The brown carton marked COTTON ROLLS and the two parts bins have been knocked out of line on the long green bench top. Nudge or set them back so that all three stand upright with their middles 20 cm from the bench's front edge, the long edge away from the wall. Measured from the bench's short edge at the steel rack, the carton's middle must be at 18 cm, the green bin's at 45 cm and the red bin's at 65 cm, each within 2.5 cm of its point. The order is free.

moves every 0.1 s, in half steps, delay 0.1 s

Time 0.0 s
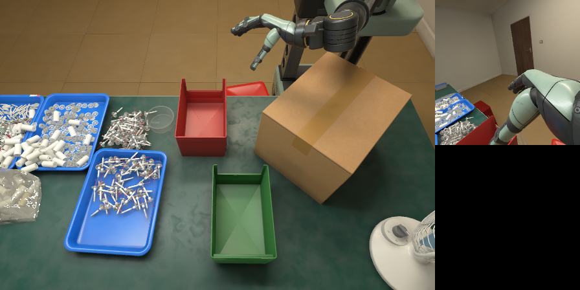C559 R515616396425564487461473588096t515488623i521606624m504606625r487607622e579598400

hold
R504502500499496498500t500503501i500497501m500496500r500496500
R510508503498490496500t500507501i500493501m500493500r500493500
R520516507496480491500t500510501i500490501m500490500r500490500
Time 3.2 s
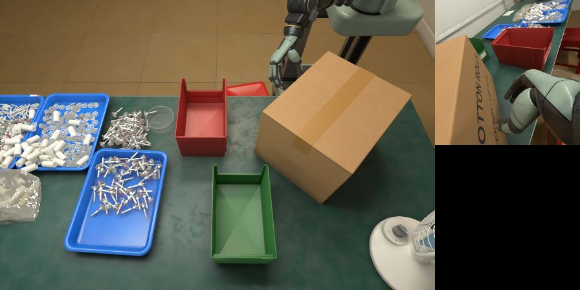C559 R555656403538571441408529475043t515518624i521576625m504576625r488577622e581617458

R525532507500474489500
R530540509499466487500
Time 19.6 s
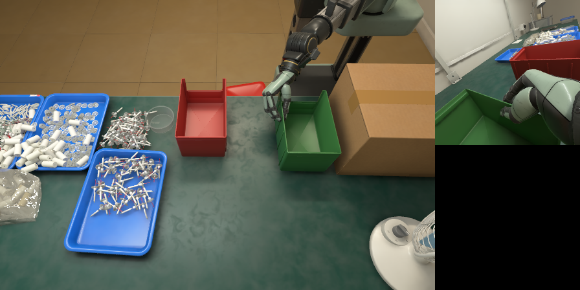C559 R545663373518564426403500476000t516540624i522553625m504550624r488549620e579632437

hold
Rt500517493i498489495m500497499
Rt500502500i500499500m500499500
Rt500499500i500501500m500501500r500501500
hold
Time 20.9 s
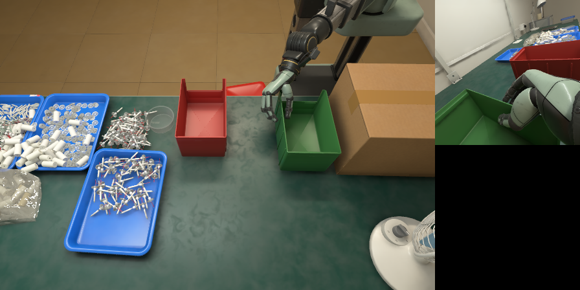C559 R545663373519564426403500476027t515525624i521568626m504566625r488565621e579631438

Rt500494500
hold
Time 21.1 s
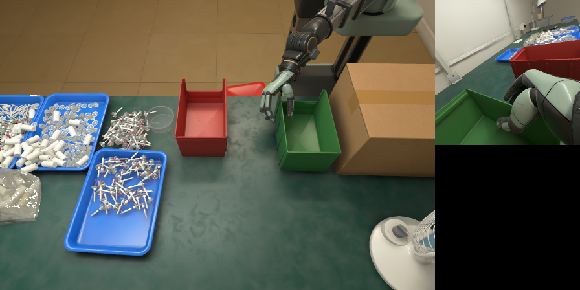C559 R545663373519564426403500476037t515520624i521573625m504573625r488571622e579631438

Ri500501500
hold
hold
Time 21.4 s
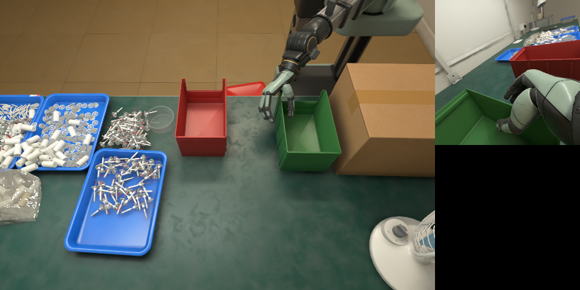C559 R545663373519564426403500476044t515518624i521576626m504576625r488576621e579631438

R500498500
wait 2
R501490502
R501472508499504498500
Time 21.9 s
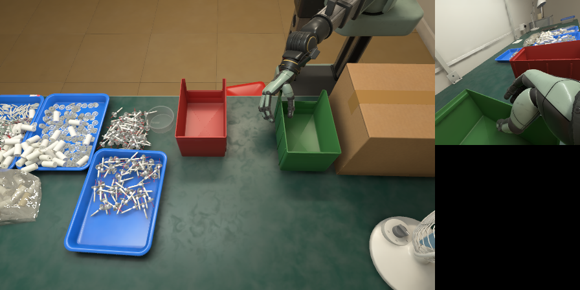C559 R545662373519564426403500476044t515517624i521576626m504576625r488576621e579631438

R494450517498508496500
R479432528498514496500
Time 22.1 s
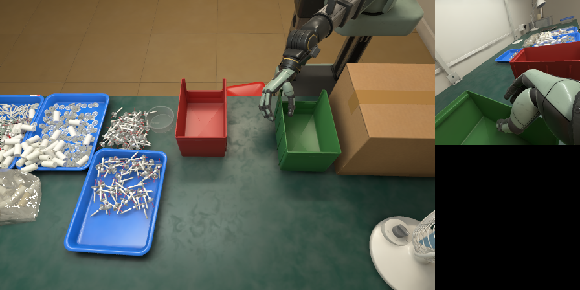C559 R545660374518564425403501476044t515518624i521576626m504576625r488576621e579630438

R453426534498516496500
R423428538499518498500
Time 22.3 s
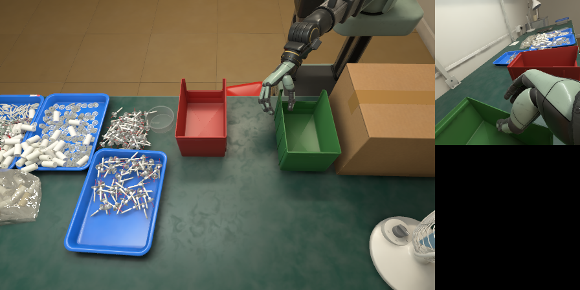C559 R544656376517564425402501479044t515517624i521576626m504576625r488576621e579626440

R394438537498518501500
R376450535501518502500
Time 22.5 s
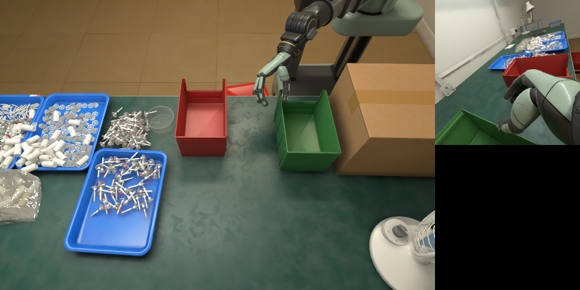C559 R536649380513563424401502485044t515517624i521576626m504576625r488576621e577621441

R367464533502516504500
R362472533502512504500
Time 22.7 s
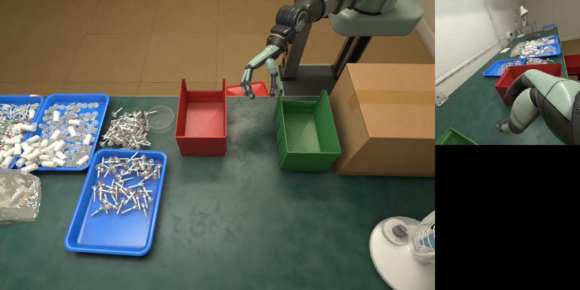C559 R529645382510563423401502489044t515517624i521576626m504576625r488576621e570618442

R359480531502510504500
R358486532501510502500
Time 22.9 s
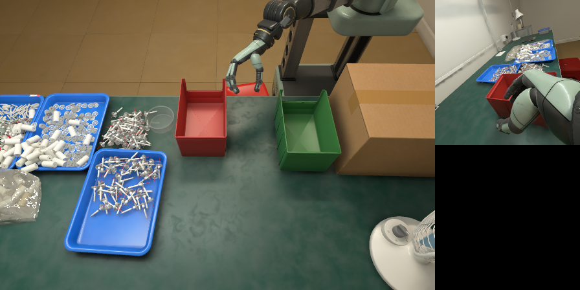C559 R517643385506564423400501493044t515518624i521576626m504576625r488576621e561615443

R357492530501510502500
R357496530501508502500
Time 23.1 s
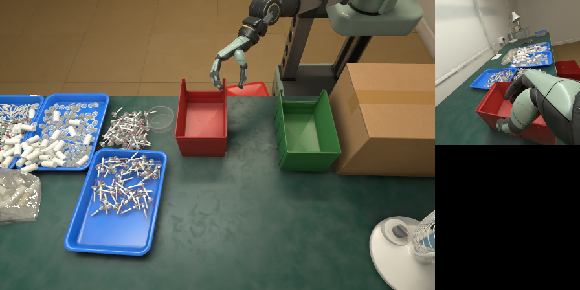C559 R502641388504564423400501496044t515518624i521576626m504576625r488576621e551614444

R358502528501508502500
R360508527501508502500
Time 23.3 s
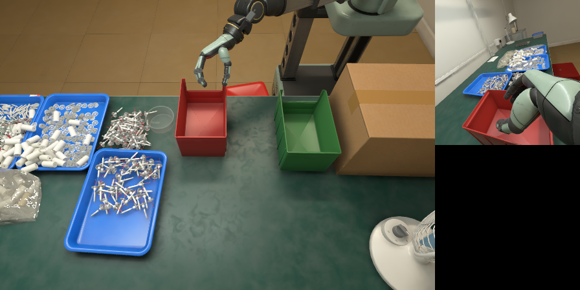C559 R491641391502564423400500498044t515518624i521576626m504576625r488576621e541614445

R371512522500508500500
R389512519500508500500
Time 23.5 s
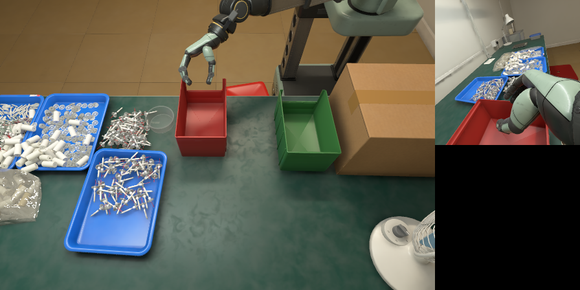C559 R479642393500564423400500500044t515518624i521576626m504576625r488576621e531614446

R419510514
R454506508
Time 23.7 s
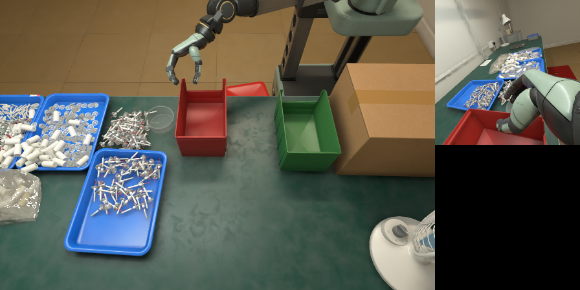C559 R470643395499564423400500502044t515518624i521576626m504576625r488576621e522615446

hold
hold
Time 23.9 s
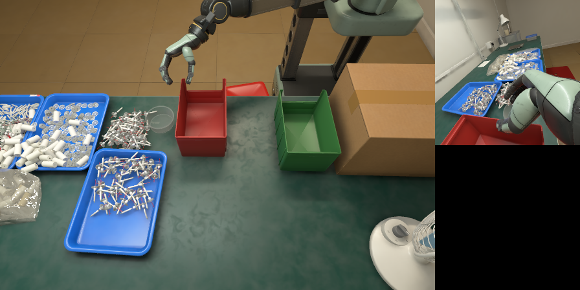C559 R466644395498564423400500503044t515518624i521576626m504576625r488576621e517615447

hold
hold
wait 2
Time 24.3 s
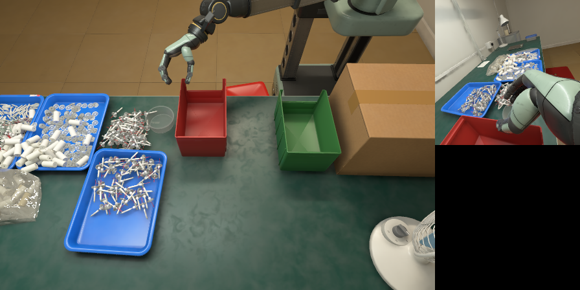C559 R465644396498564423400500503044t515518624i521576626m504576625r488576621e517616447

R503498497
hold
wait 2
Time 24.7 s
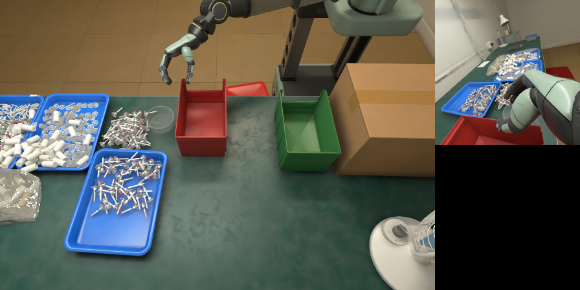C559 R466644395498564423400500503044t515518624i521576626m504576625r488576621e517616447

R501514493t500501500i500498500m500498500r500499500
R500532485t500505500i500495500m500495500r500495500
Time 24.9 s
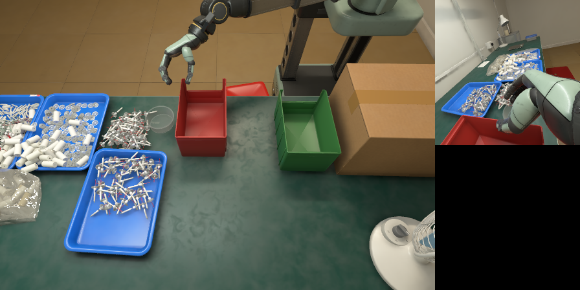C559 R466644395498564423400500503044t515518624i521576626m504576625r488576621e517616447

R499554477i500494500m500495500
R499566470t500504500i500494500m500495500r500495500
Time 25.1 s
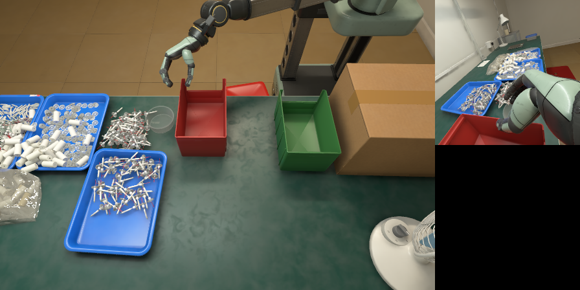C559 R466647394498564423400500503038t515520624i521573626m504573625r488574621e517617446

R499568470t500504500i500494500m500495500r500495500
R501564470i500494500m500495500
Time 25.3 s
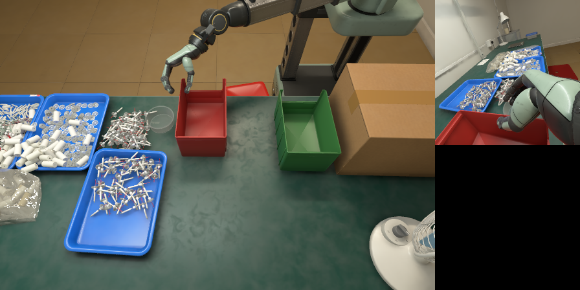C559 R465652392498564423400500503033t515522624i521570626m504570625r488571621e517622444

R500554474t500504500i500494500m500495500r500496500
R501544480t500504500i500494500m500495500r500496500
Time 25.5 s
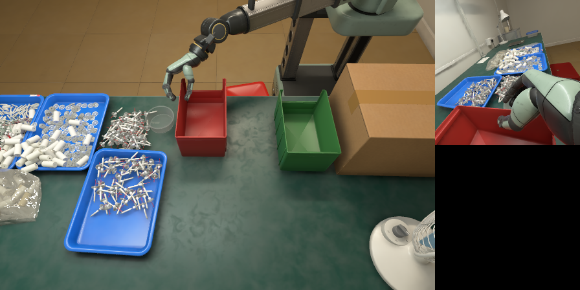C559 R465658389498564423400500503027t515524624i521566626m504567625r488568621e516627442

R502528488t500504500i500494500m500495500r500496500
Rt500504500i500494500m500494500r500496500
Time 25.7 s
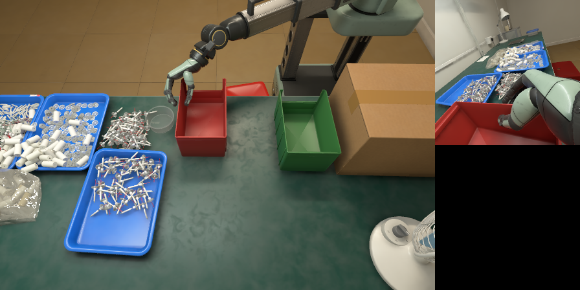C559 R465661388498564423400500503021t515527624i521562626m504564626r488566621e516630440

R501502497t500504500i500494500m500494500r500496500
Rt500504500i500494500m500494500r500496500
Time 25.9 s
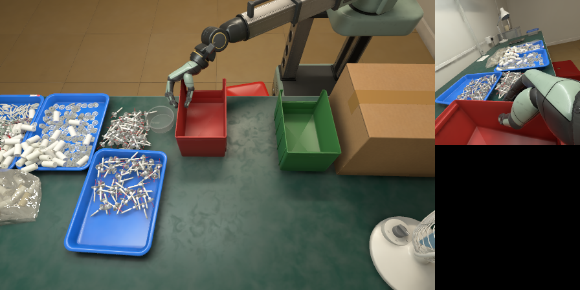C559 R465663388498564423400500503016t516529624i521559626m504561626r488563621e516632440

Rt499504500i500494500m500494500r500496500
Rt499505500i500494500m500494500r500496500
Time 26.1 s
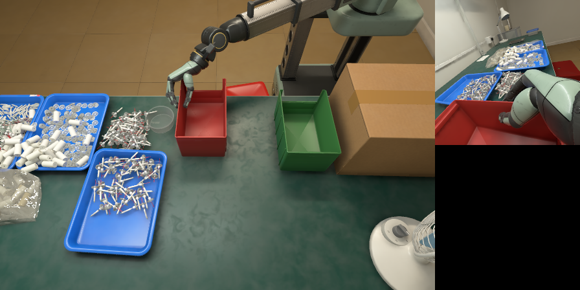C559 R465662388498564423400500503010t516531624i521555626m504557626r488561621e516632440

Rt500505500m500494499r500495500
Rt500505500i500498499r500495500
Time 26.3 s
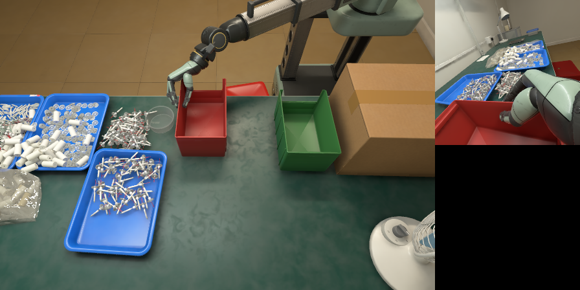C559 R465662388498564423400500503004t515534624i522553626m504553626r488558621e516632440

Rt500505500m500499499r500495500
Rt500502500i499498499m500499500r500495500
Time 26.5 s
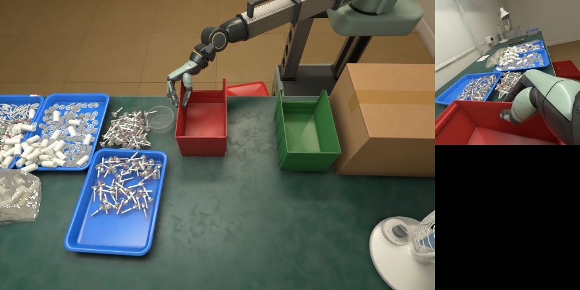C559 R465662388498564423400500503001t515536625i522552626m504552626r488555621e516632440

Rt501511496i499490497m501496498r500493500
Rt503521491i498484494m501492496r500494500
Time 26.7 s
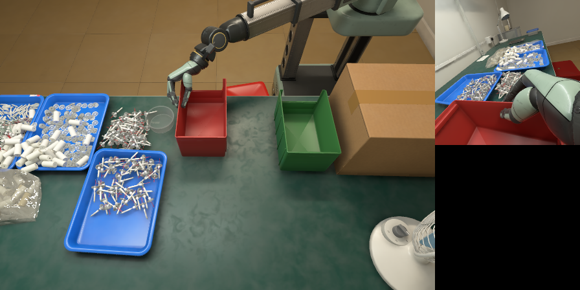C559 R465662388498564423400500503001t515537625i521553626m503553626r488553622e516632440

Rt504529485i498479490m501489494r501495498
Ri498481491r501494497
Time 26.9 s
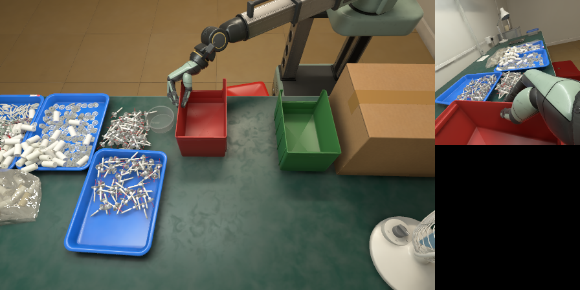C559 R465662388498564423400500503000t515538624i520550625m504551625r487550622e516632440

R511500495t504530486i499481491r501494497
R525500488500498500500m501491496r501495498
R547500478
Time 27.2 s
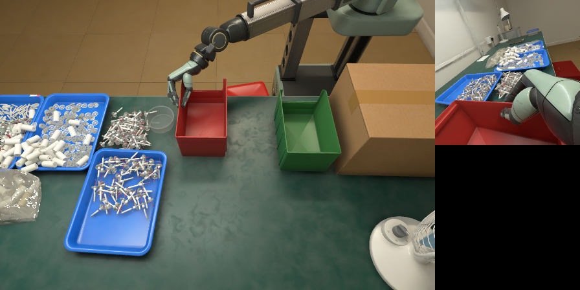C559 R466662387498564423400500503000t515538624i520550625m503550625r487550622e516632440

R567500468502496499500
R587500458502496499500
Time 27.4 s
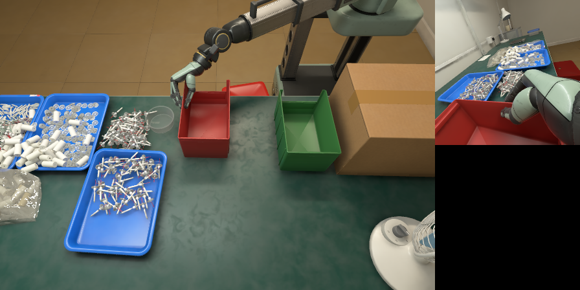C559 R469662386498564423400500502000t515539624i520551626m503551625r488550622e518632439

R598500454502494499500
R600500453
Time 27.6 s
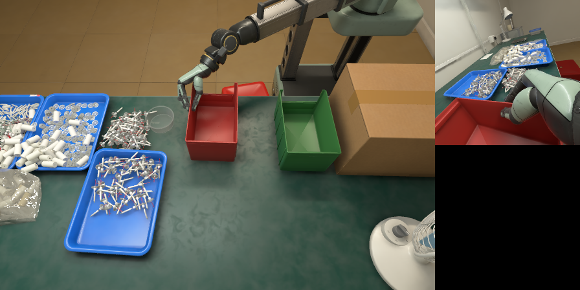C559 R476662383499565424400500501000t515539624i520551626m503551625r488550622e524631437

R594500455499496498500
R579500461499496498500
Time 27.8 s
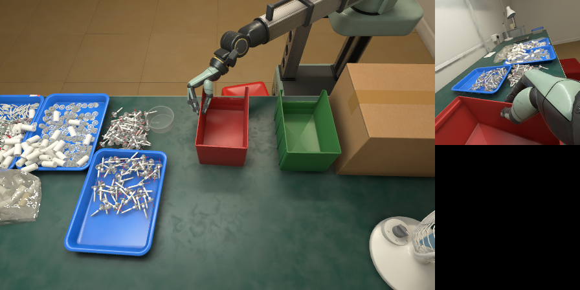C559 R484662379500565424400500500000t515539624i520551626m503550625r488549622e531631435

R563500470
R544500480
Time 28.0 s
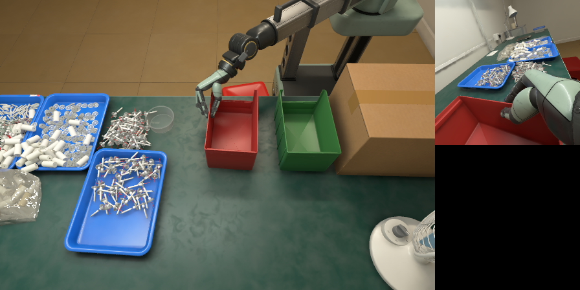C559 R490662376501564423400500499000t515539624i520551626m503550625r488549622e537631432

R525500488500498500500
Rt503529486i499480490
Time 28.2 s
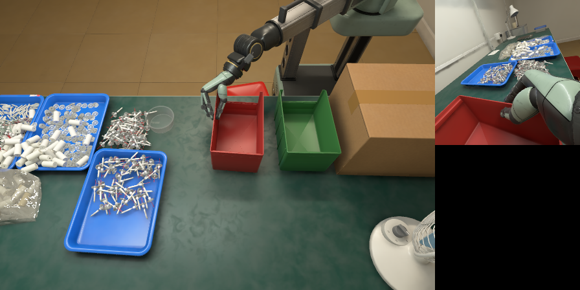C559 R493662375501564423400500499000t515539624i520551626m503550625r488549622e540631431

hold
hold
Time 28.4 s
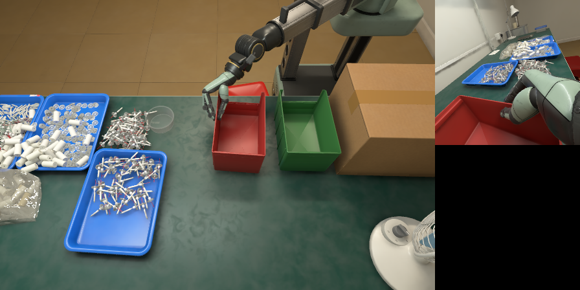C559 R494662374501564423400500498000t515538624i520551626m503550625r488549622e541632431

hold
Rt501515494i499490496m501496498r500498499
R502498499t499500500i499500500m500499500r500500501
Rt500499500i500501500m500501500r500501500
hold
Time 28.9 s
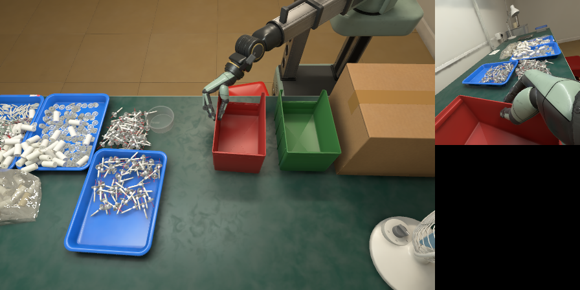C559 R494662374501564423400500498000t515537624i521551626m503550625r488549622e541632431

Rt500500499i500500499m500501500r500502499
Rt500499500i500501500m500501500
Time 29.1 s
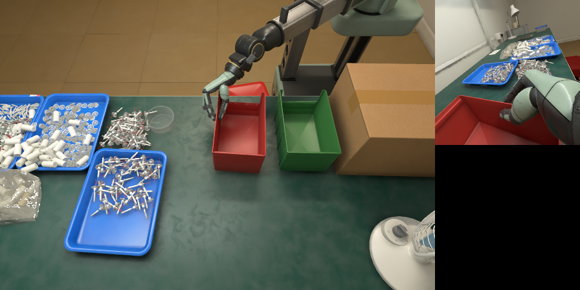C559 R494662374502564423400500498001t515536624i521553626m503551626r488550622e541631431

Rt500495500i500506500m500505500r500505500
Rt500492500i500513500m500508498r500511500
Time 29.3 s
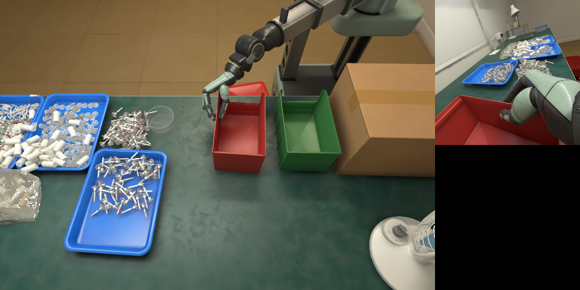C559 R494662374502564423400500498002t515536624i521554626m503552626r488551621e541631431

Rt500490500i500512499m501512499r500509500
Rt500490500i500511499m501513500r500511500
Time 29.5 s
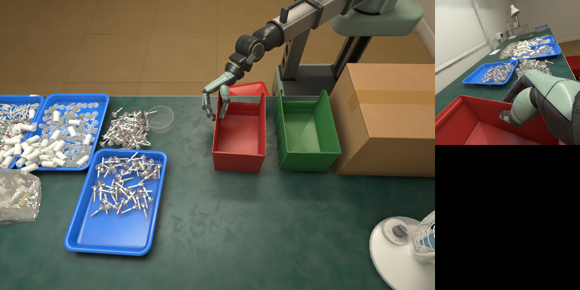C559 R494662374502564423400500498010t515532624i521558626m503556625r488555621e541631431

Rt500489500i500509500m501513501r500512500
Rt500489500i500510500m500512501r500511500
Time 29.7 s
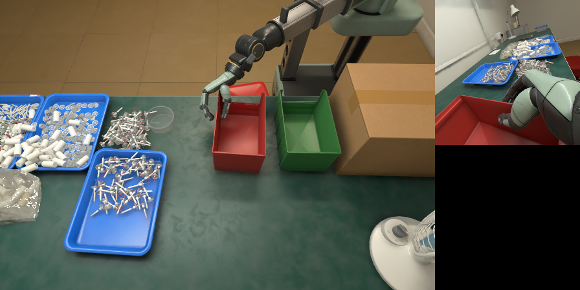C559 R494662374502564423400500498024t515526624i521566625m504564625r488562621e541631431

Rt500488500i500511500m500512500r500511500
Rt500488500i500511500m500511500r500512500
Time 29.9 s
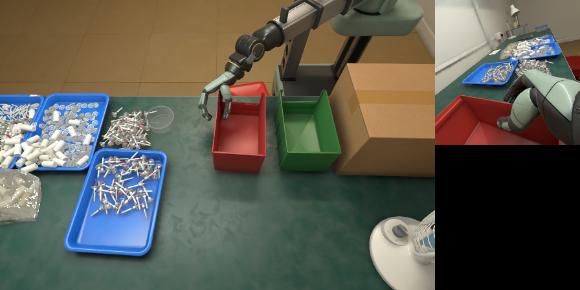C559 R494662374502564423400500498038t515519624i521572625m504572625r488570621e541631431

Rt500490500i500510500m500510500r500513500
Rt500494500r500510500
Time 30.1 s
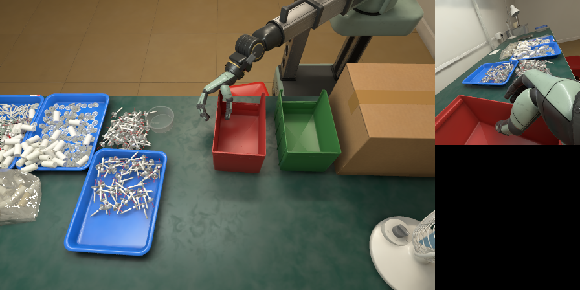C559 R494662374502564423400500498052t515512624i521579625m504579625r488576622e541631431

Rt500499500
hold
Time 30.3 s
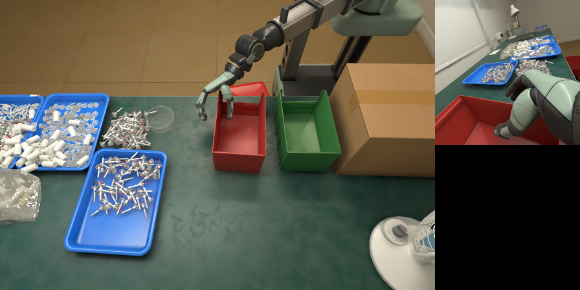C559 R494662374502564423400500498062t515507624i521585625m504584625r488584622e541631431

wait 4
R502488506
R502474516
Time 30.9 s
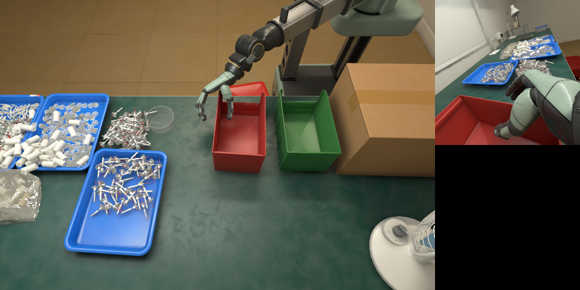C559 R494662374502564423400500498063t515508624i521585625m504585625r488586622e541631431

R503450533
R501428551
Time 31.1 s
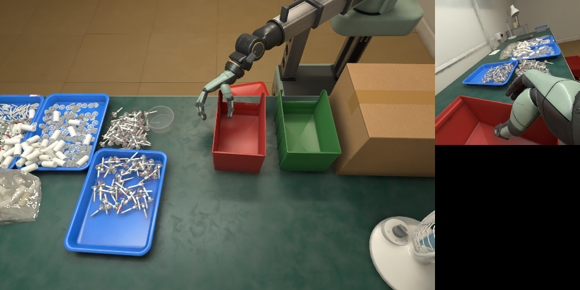C559 R495661375502564423400500498063t515508624i521585625m504585625r488586622e542630432

R501406566
R501394577
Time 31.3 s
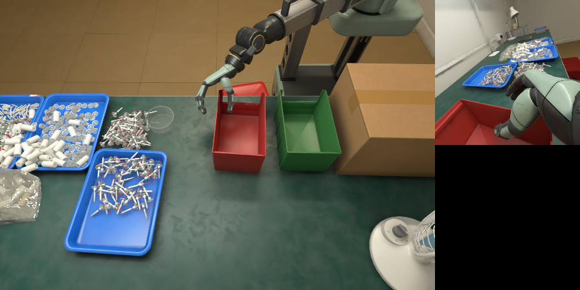C559 R495656379502564423400500498063t515508624i521585625m504585625r488586622e542626435

R502390579
R503394576
